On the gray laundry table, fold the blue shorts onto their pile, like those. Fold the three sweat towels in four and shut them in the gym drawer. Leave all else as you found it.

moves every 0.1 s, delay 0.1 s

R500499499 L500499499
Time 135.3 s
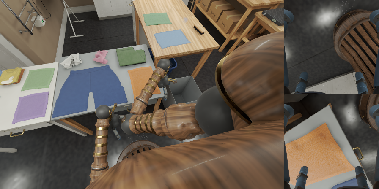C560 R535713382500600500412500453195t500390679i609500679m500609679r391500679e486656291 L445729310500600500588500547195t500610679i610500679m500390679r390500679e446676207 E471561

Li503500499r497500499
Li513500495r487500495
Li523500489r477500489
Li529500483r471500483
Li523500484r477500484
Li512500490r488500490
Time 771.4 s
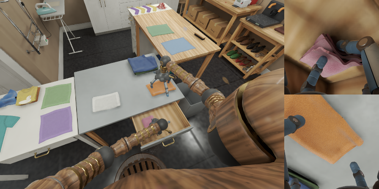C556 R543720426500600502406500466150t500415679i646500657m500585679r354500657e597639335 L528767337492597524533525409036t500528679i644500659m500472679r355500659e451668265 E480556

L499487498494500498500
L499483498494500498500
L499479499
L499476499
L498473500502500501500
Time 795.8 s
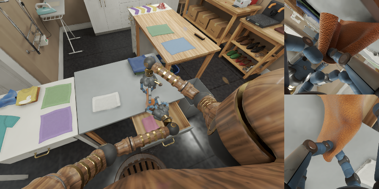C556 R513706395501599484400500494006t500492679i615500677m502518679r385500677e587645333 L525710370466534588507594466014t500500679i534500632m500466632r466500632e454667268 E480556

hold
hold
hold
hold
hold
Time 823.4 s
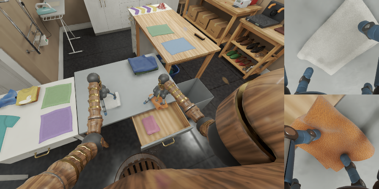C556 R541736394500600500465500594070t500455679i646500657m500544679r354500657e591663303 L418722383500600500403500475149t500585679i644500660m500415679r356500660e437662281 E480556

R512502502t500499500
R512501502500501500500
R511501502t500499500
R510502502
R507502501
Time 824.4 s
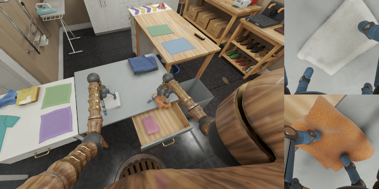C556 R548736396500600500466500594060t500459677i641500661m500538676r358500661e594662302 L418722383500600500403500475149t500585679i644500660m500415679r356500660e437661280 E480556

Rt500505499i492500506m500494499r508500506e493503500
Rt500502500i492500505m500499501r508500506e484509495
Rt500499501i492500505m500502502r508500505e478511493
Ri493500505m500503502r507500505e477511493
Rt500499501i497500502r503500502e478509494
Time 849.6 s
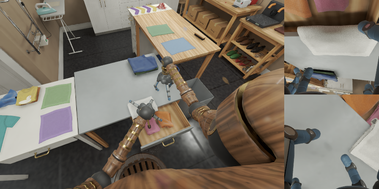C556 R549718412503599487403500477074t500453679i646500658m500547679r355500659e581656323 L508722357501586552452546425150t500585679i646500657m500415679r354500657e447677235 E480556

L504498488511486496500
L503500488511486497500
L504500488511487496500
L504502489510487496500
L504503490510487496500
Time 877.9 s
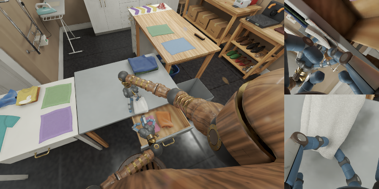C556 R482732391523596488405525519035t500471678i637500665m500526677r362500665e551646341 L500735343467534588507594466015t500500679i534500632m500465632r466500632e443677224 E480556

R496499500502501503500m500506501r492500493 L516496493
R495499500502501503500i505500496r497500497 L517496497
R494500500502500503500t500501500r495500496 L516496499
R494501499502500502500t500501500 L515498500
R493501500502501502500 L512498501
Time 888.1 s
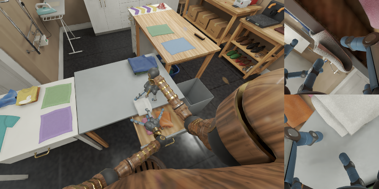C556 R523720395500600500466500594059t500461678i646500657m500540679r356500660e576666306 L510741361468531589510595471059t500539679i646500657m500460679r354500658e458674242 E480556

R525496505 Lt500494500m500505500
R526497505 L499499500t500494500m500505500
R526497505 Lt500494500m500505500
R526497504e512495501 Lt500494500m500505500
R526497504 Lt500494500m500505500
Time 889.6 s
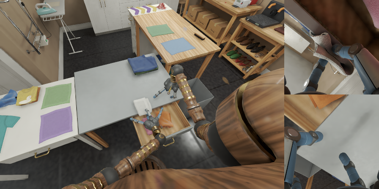C556 R562718399500600500466500594059t500461678i646500657m500540679r356500660e587666299 L509741363468531590510595471013t500513680i646500657m500480680r354500658e458674242 E480556

R515500493 Lt500496498m500505498
R513499493 Lt500484490i496500503m500524486r503500503
R511499494 Lt500472481i493500506m500540472r508500506
R506499496 Lt500465474i492500506m500549460
Lt500467475i492500506m500547461r508500506
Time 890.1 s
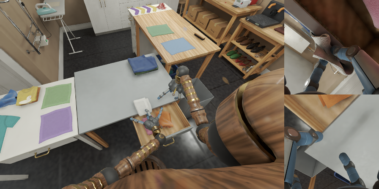C556 R570718396500600500466500594059t500461678i646500657m500540679r356500660e589667295 L509741363468531590510595471007t500509679i642500660m500482680r357500660e458674242 E480556

Li492500506m500547462r508500506
Li492500505r508500505
Li492500505r508500505
L501499497500500499500i492500505r508500505
L503499495499500499500i492500505r508500505
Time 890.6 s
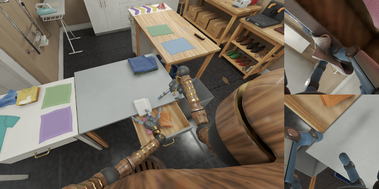C556 R571718396500600500466500594059t500461678i646500657m500540679r356500660e589667295 L509741363468531590510595471005t500508679i630500669m500483680r370500669e458674242 E480556

L504499493498500499500i492500504r509500505
L505499493498500499500i492500504r508500504
L506500492497500499500i493500504r507500503
L506499492497500498500
L506499492497500498500
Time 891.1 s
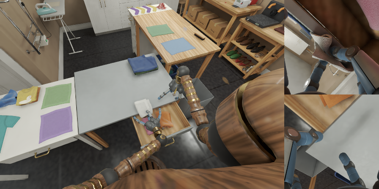C556 R571718396500600500466500594059t500461678i646500657m500540679r356500660e589667294 L512741360468535588512594467005t500508679i618500676m500483680r382500676e457674241 E480556

L507499491497500499500
L507498491496500499500
L508499491495500498500
L508500491495500498500
L508501491494500497500
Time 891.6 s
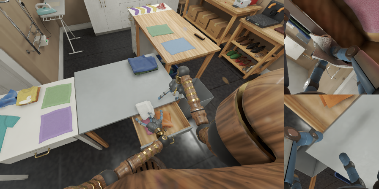C556 R571718396500600500466500594059t500461678i646500657m500540679r356500660e589667294 L516741355470542586514591461005t500508679i616500677m500483679r384500677e457675240 E480556

L508502491493500497500
L508503491492500497500
L508503491492500497500
L508504491492500497500
L509505492492500497500
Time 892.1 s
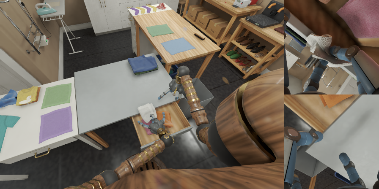C556 R571718396500600500466500594059t500461678i646500657m500540679r356500660e589667294 L521744351472554579519584449005t500508679i616500677m500484679r384500677e457675239 E480556

L509505492491500497500
L508506492490500496500e506499501
L507507493490500496500
L507507493490500496500
L506507494491500497500
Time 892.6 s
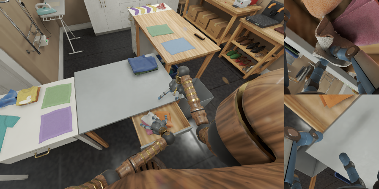C556 R571718396500600500466500594059t500461678i646500657m500540679r356500660e589667294 L526748346476569569523573436005t500509679i616500677m500484679r384500677e459674240 E480556

L506509494491500497500
L506509494491500496500
L506508494491500496500
L505508495492500497500
L504509495492500497500
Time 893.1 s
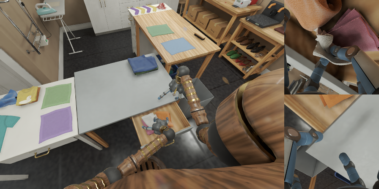C556 R571718396500600500466500594059t500461678i646500657m500540679r356500660e589667294 L530753343481581556528559424005t500509679i616500677m500485679r384500677e462673243 E480556

L503509495493500497500
L501509495494500498500
L499508495495500498500
L498507496496500498500
L497507496497500499500
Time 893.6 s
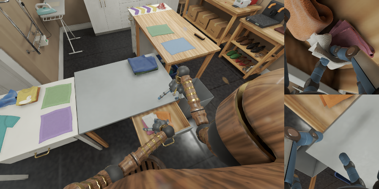C556 R571718395500600500466500594059t500461678i646500657m500540679r356500660e589667294 L531759340484587546530548418005t500509680i616500677m500485678r384500677e463673245 E480556

L495506496498500499500
L494505497498500499500
L494504497
L494503497m500544464
L496501497
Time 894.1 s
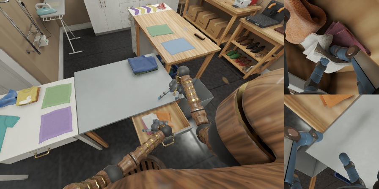C556 R571718395500600500466500594059t500461678i646500657m500540679r356500660e589667294 L529762339485590542531545416005t500510680i616500677m500485678r384500677e462673244 E480556

hold
hold
hold
L499500499498500500500t500470478i503500498m500540469r497500499
L498499500497500499500t500488489i514500492m500521485r487500493
L498498500497500499500t500510497i517500490m500497497r479500488
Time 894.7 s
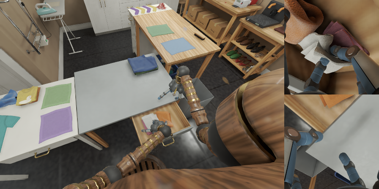C556 R571718396500600500466500594059t500461678i646500657m500540679r356500660e589667294 L528763338486590540530543415005t500510680i617500676m500485678r382500676e461673244 E480556

L499499500498500499500t500517499i522500486m500487501r474500483
L500499501497500499500t500516500i519500486m500484503
L499498501496500499500t500512501i512500491m500486503
L499498500497500499500t500503500i506500495m500495501r497500497
L499499500497500499500t500499500m501500500
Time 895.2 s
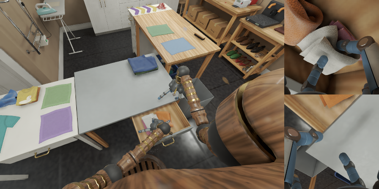C556 R571718396500600500466500594059t500461678i646500657m500540679r356500660e589667294 L528763339487593535531537413040t500530679i645500659m500471679r355500658e462673246 E480556

L499498499497500498500t500497500m500502500
L500498498496500498500r497500497
L500497498496500499500m500501500
L501495498496500498500
L500493497495500498500
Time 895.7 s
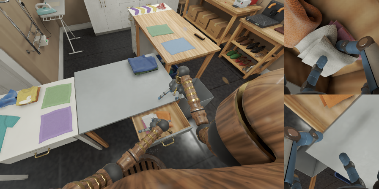C556 R571718395500600500466500594059t500461678i646500657m500540679r356500660e589667294 L528762338489595529532531410036t500528679i646500658m500472679r357500660e462672247 E480556

L500490496494500498500
L500485497494500498500
L500482497494499498500
L499479498495499498500r496500496
L497476498497500499500
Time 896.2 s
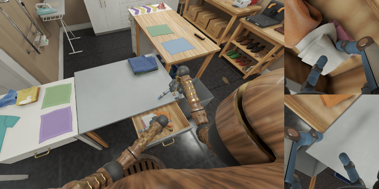C556 R571718395500600500466500594059t500461678i646500657m500540679r356500660e589667294 L528756337493598519533520408035t500528679i646500658m500472679r357500660e462672248 E480556

L494474498
L491473498499500500500
L486473498
L480475497
L474479495
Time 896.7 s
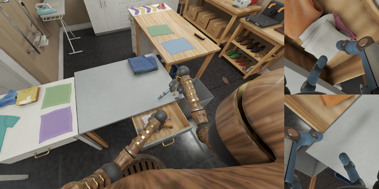C556 R571718395500600500466500594059t500461678i646500657m500540679r356500660e589667294 L524742336495599516533517407035t500528679i646500658m500472679r357500660e459673246 E480556

L471482493
L468486492
L467490492
L471494491
L477496492
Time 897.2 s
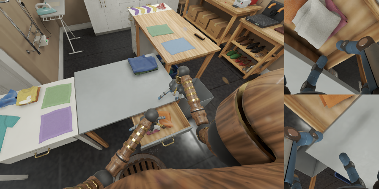C556 R571718395500600500466500594059t500461678i646500657m500540679r356500660e589667294 L507733333495599516533517407035t500528679i646500658m500472679r357500660e449676237 E480556

L487498495
hold
hold
hold
R501499495 L492497498
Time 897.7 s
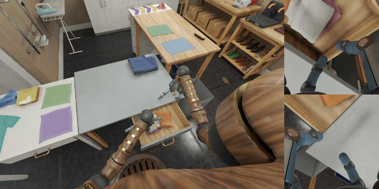C556 R571718396500600500466500594059t500461678i646500657m500540679r356500660e589667294 L503732331495599516533517407035t500528679i646500658m500472679r357500660e447677235 E480556

R502499491 L484494496
R503500489501500501500 L479493494
R503500488 L477493494
R503501487501500500500 L475492494
R504501487502500500500 L474492493
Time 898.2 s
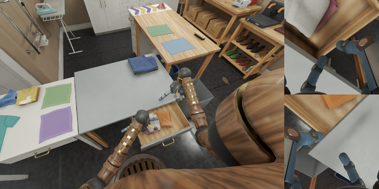C556 R572718392499600501466499594059t500461678i646500657m500540679r356500660e586669290 L495729330495599516533517407035t500528679i646500658m500472679r357500660e443677231 E480556

R504502486e492506485 L472492493
R505502485501500500500 L470492492500500501500
R505502484501501501500e478509484 L468492492
R504502484502501501500e465511484 L467493492
R504503484e459510486 L466494492
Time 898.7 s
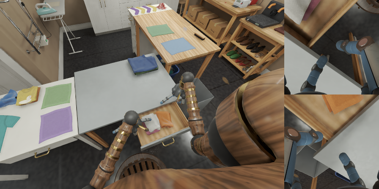C556 R575720384497600505466495594059t500461678i646500657m500540679r356500660e573675278 L477724326494599516533517407035t500528679i646500658m500472679r357500660e436678222 E480556

R504504484501500500500e456508489 L465494492
R504504483501500500500e455505490 L465494491
R505504483501500499500 L465493491
R504505483501500499500 L466494491e489498488
R503505483502500500500e468501491 L466495492
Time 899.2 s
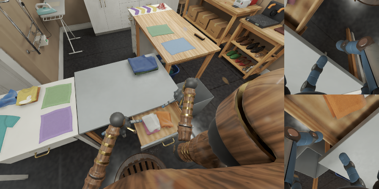C556 R578722376496600508466491594059t500461678i646500657m500540679r356500660e549677273 L458721322494598516533517407035t500528679i646500658m500472679r357500660e430677214 E480556

R500506484e475500490 L468495492
R499506485501500500500e480499490 L469496492
R499505486e483498491 L470496492
R498505486501500500500e484499491 L472497493
R498505488e486499491 L474497493
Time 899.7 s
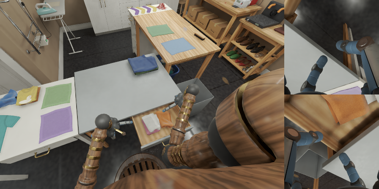C556 R578725369495599511466489593059t500461678i646500657m500540679r356500660e539677269 L443719319494599516533517407035t500528679i646500658m500472679r357500660e427676208 E480556

R498505489501500500500e489499492 L477497494
R498504490 L480498495
R499503492501500500500 L482498495
R499501495 L490499496
hold
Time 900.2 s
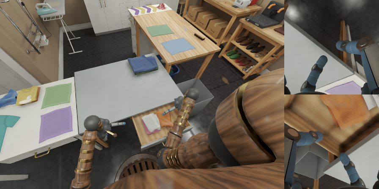C556 R578728364495599513466486593059t500461678i646500657m500540679r356500660e532676265 L431718316494599516533517407035t500528679i646500658m500472679r357500660e426675204 E480556

L500499500
hold
R500500499
hold
R497500498t500504500m500495500r498500498
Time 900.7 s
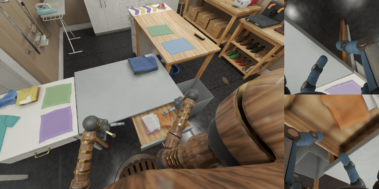C556 R577728363495599513466486593059t500461678i646500657m500540679r356500660e531676264 L430718316494599516533517407035t500528679i646500658m500472679r357500660e426675204 E480556

R492500497501500501500t500510500m500489500
R488500495503500501500t500511500m500489500
R485500494503500501500t500511500m500488500r497500497
R484501494503501502500t500511500m500488500
R483502494503501502500t500511500m500488500
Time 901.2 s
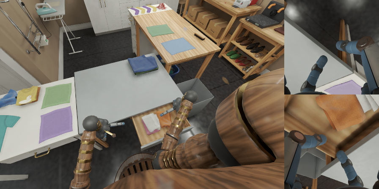C556 R573728362494599516467483593036t500473678i646500657m500529679r357500661e526674262 L430718316494599516533517407035t500528679i646500658m500472679r357500660e426675204 E480556

R481503494504500502500t500511500m500487499
R480503494504500501500t500504498i499500501m500493496r497500497e475491489
R479503494504500501500t500513493i496500504m500479488r499500499e475490489
R478504494504500502500t500503501i501500500m500498501r496500496e477490488
R477505494504500502500t500508497i498500502m500489495r497500497e478490487
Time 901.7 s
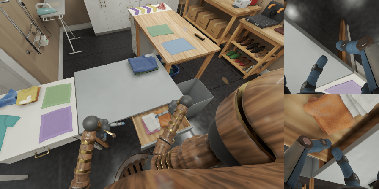C556 R562730359491597523468476592003t500487676i645500658m500510675r359500662e513670256 L430718316494599516533517407035t500528679i646500658m500472679r357500660e426675204 E480556

R477505494504500502500t500510494i492500506m500486491r503500502e478489486
R476505494505500502500t500501500i501500499m500501501r495500495
R475506494505500503500t500498501i498500502m500503502r496500497
R476508494505500503500t500496503i506500495m500506505r490500492
R476509496505500502500t500501500i502500498m500499500r493500494e482489487
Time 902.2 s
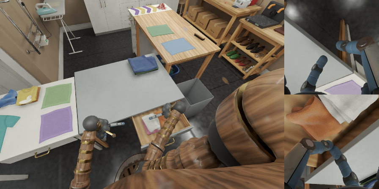C556 R547734357486594532469466589000t500490677i643500660m500508676r360500663e501663246 L430718316494599516533517407035t500528679i646500658m500472679r357500660e426675204 E480556

R477509496504501502500t500498501i503500497m500503502e483489488
R477509497504501502500t500499501e486489488
R478511498505500502500e489490489
R480512498505500502500r499500499e491492490
R482513498504500502500e493494492
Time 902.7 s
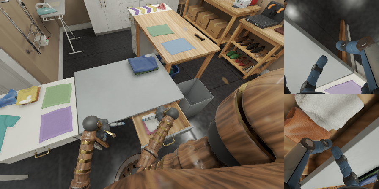C556 R536739356483591539471458586004t500488679i646500658m500512678r355500658e494658241 L430718316494599516533517407035t500528679i646500658m500472679r357500660e426675204 E480556

R484514499503500502500e496495494
R485515500502500501500e498497497
R487515501e498499499
R490515501e500500501
R493515501e501501502
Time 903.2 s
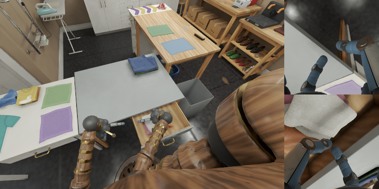C556 R526747356481588543472453584005t500487679i646500657m500512679r355500659e492656238 L430718316494599516533517407035t500528679i646500658m500472679r357500660e426675205 E480556

R496514501e502502503
R498513501e502503503
R499509501
hold
R500500499
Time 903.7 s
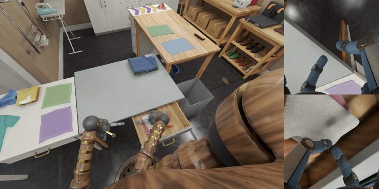C556 R524754357481588543472453584005t500487679i646500657m500512679r355500659e493657239 L430718316494599516533517407035t500528679i646500658m500472679r357500660e426675204 E480556

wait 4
R501500500
R502500500
hold
hold
hold
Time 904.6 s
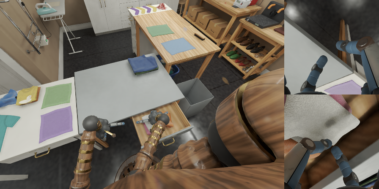C556 R524754357481588543472453584005t500487679i646500657m500512679r355500659e493657239 L430718316494599516533517407035t500528679i646500658m500472679r357500660e426675204 E480556

R500501500
R500503500
R501505500
R501505501
R501505501499500501500
R501505500
